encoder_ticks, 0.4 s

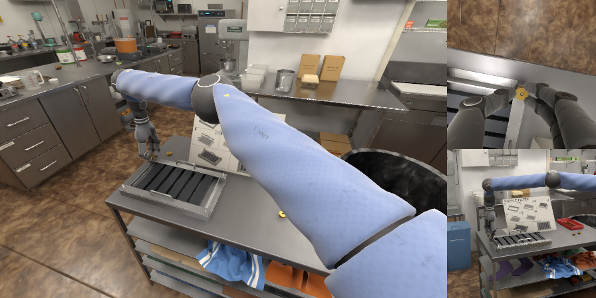R joints 96 -14 -106 37 -84 17 161, 937 215 63, 0 0 -100, 94 -34 0, 14, tips 0 -21 176, 15 14 177, -15 16 178. Torso joints 653. Head -9 35. Camera 145 -14 635, 80 -12 -58, -15 -99 0
3138,1892,844,2470,1094,2241,3879,14,0,-21,176,15,14,177,-15,16,178,653,1948,2450

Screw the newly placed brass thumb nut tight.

3154,1892,801,2493,1122,2279,3798,14,0,-23,176,15,14,177,-15,16,178,653,1948,2450
